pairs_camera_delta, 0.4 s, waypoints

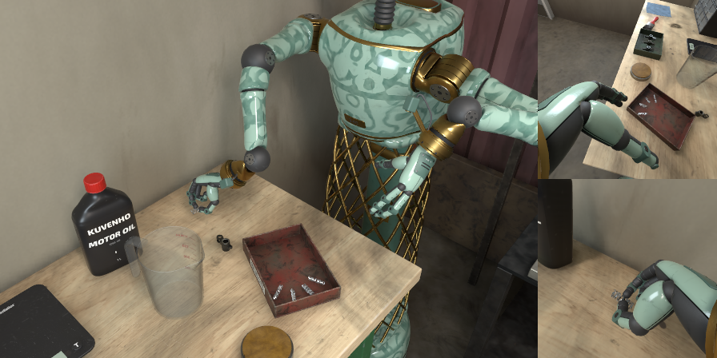R -164 72 1188, -34 89 30, -75 -45 49, 2, tips 15 27 90, 16 46 92, 5 37 56. L 202 15 967, -61 29 74, 16 -87 47, 81, tips 13 10 103, 18 -89 104, 3 -89 105. Camera 825, -1 -79 -61

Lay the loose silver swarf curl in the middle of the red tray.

R: position x=+83 y=+20 z=-62 rotation rx=-0.5 ry=-21.4 rz=-16.6 grip=-1 thumb thumb_x=+0 thumb_y=+3 thumb_z=-1 index index_x=+1 index_y=-3 index_z=-2 middle middle_x=+0 middle_y=+0 middle_z=+0 | L: position x=+0 y=+0 z=+0 rotation rx=-0.1 ry=+0.0 rz=+0.0
